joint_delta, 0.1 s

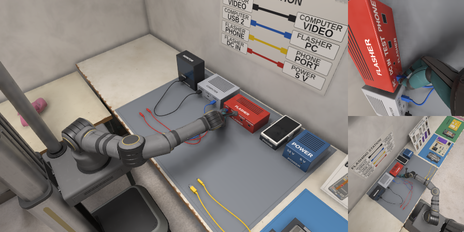R joints 70 80 77 72 140 -43 -57, 640 -177 36, 80 59 -8, -2 -11 -99, 0, tips 14 32 104, 13 47 106, 5 38 53. Torso joints 491. Base. Camera 73 -718 796, 35 62 -70, 81 -57 -11

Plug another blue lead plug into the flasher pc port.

R514497502519499507502500t505528486i507469481m500500500 B500500500
